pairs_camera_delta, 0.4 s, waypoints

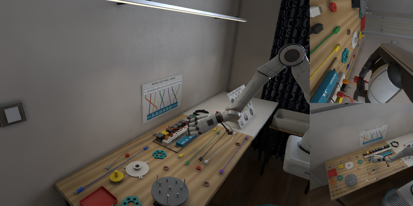R 212 184 1197, -66 30 68, -66 20 -73, 0, tips 24 50 154, 26 79 157, 9 64 88, -14 60 80, -31 59 72. Base. Camera 717, 1 -94 -35

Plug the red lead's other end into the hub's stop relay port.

position x=-40 y=+26 z=+45 rotation rx=+0.6 ry=-0.5 rz=+0.2 thumb thumb_x=+2 thumb_y=+13 thumb_z=-6 index index_x=+3 index_y=-13 index_z=-8 middle middle_x=+0 middle_y=+0 middle_z=+0 ring ring_x=+0 ring_y=+0 ring_z=+0 little little_x=+1 little_y=+0 little_z=+0 | base forward=+0 left=+0 turn_left=+0.0
